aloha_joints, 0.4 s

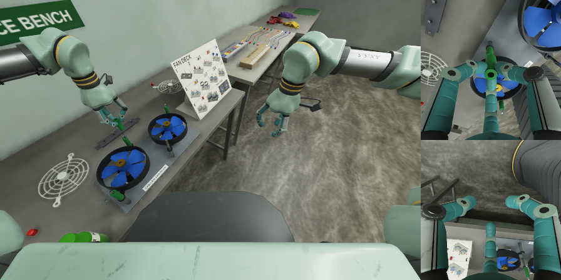R joints 106 46 -100 111 -113 107 83, 461 -223 208, 0 0 -100, -59 81 0, 50, tips 0 -33 147, 29 17 147, -29 16 147. L joints 113 57 -112 98 -111 104 -54, 491 361 207, 0 1 -100, 51 -86 0, 14, tips 0 15 146, 13 -7 146, -13 -7 145. Torso joints 474. Base. Head 0 52. Camera 102 1 583, 62 0 -79, 0 -100 0
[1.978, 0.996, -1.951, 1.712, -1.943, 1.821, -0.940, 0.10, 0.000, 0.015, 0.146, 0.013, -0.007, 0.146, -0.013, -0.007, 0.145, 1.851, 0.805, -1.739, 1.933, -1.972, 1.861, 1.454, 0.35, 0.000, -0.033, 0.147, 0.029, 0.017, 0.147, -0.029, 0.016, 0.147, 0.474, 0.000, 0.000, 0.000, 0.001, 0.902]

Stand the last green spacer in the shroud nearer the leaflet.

[1.943, 0.835, -1.824, 1.902, -1.911, 1.830, -0.531, 0.00, 0.000, 0.006, 0.141, -0.002, 0.000, 0.138, 0.001, 0.000, 0.138, 1.851, 0.805, -1.739, 1.933, -1.972, 1.861, 1.454, 0.35, 0.000, -0.034, 0.147, 0.029, 0.017, 0.147, -0.028, 0.016, 0.147, 0.474, 0.000, 0.000, 0.000, 0.001, 0.902]
